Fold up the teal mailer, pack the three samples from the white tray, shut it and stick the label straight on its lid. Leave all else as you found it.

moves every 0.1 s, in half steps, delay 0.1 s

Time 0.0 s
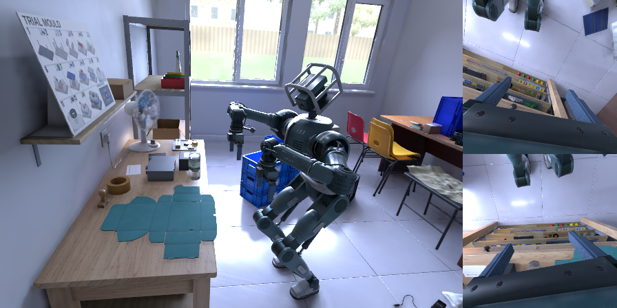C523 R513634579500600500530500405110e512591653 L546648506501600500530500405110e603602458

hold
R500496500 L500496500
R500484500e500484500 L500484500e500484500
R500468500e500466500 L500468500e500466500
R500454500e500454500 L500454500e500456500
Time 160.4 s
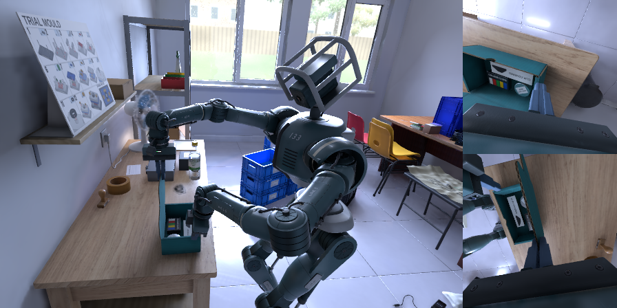C523 R443615469501600500402501483002e489564528 L478657439479595523512526404000e537590370

R504504501495500526504
R509504503494500538500e502466571
R511506503491500547500e505462568
R511508503492500553500e509464561
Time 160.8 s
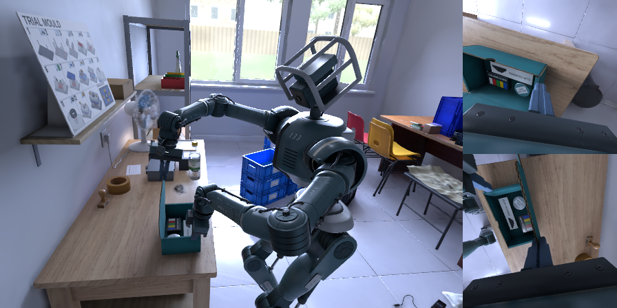C523 R445615469481598497403480483003e489560536 L478657439479595523512526404000e537590370

R513510504490500554500e511468546
R510512504490500557500e511474532
R509514503492500555500
R503510503495500531500
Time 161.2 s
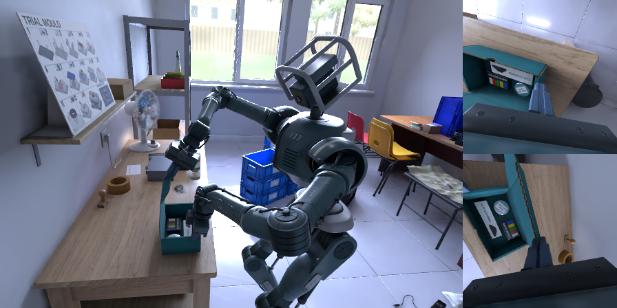C523 R448616470444582490419443486003e491553546 L478657439478595523512526404000e537590370

R493504502501500490500
R484500499506500462500
R482498499509500456500
R487500499506500467511
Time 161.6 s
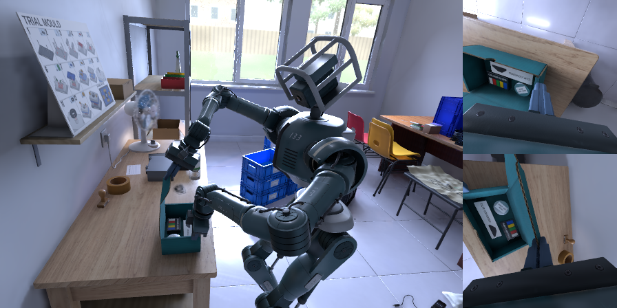C523 R447615470451587491414450485003e491552546 L478657439478595523512526404000e537590370

R493502502502500483500
hold
hold
R501490499
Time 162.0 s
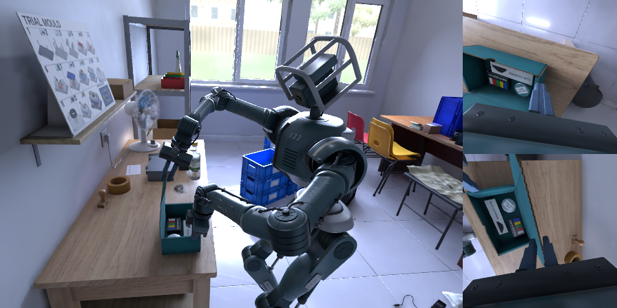C523 R446616470462592493409461484014e490555544 L478657439479595523512526404000e537590370

R508474500501502499500
R513460501501502496496
R513452501501500493500
R509462503501500493496
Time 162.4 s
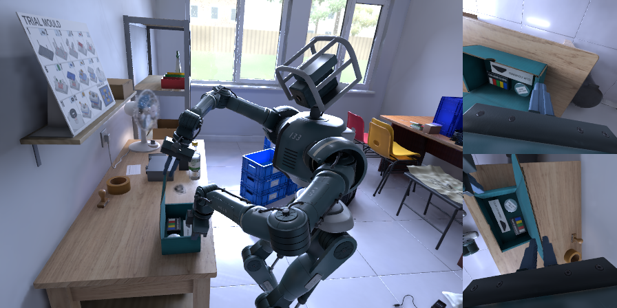C523 R448609470463593494409463484009e491552545 L478657439479595523512526404000e537590370

R503482500501500496497
hold
R499502499501500499497
hold
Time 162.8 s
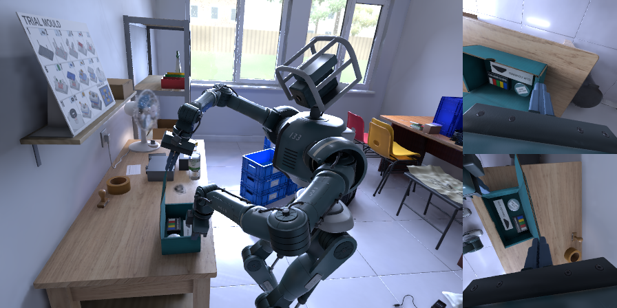C523 R449605470466594494408465484000e492550544 L478657439479595523512526404000e537590370

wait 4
R497504500
hold
hold
R497500500
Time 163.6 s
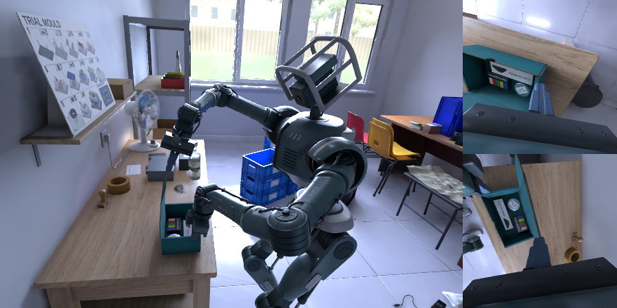C523 R449606470466594494408466484000e492550544 L478657439479595523512526404000e537590370

hold
R497502500
R494510500
R494518500
R503516500
